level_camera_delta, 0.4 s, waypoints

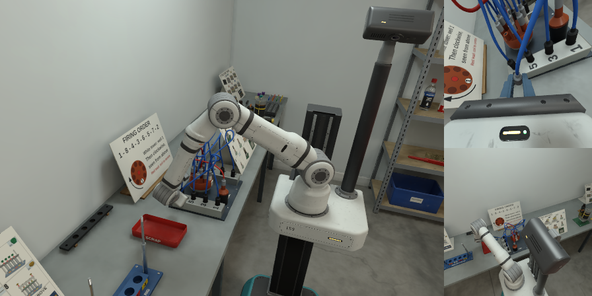R -135 800 1110, 13 59 79, 84 36 -41, 17. Base. Camera 1716, 3 45 89, 100 -6 0

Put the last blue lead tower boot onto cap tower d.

R434468578495529508483
